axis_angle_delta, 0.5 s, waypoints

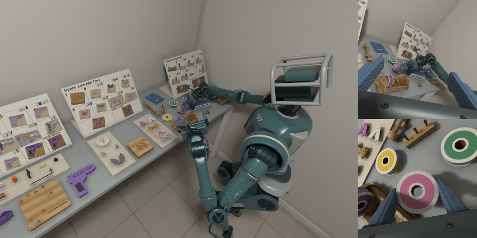R 595 -112 51, 43 48 -77, 46 -85 -27, 65. L 400 202 302, 57 -82 -7, -74 -55 39, 110. Base. Camera 157 850 894, 32 -67 -67, -85 -51 11

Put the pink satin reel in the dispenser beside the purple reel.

right position: -2.6 3.3 4.9; rotation: 0.52 0.55 -0.65 49.2; gripper: 6.1
left position: 0.0 0.0 0.0
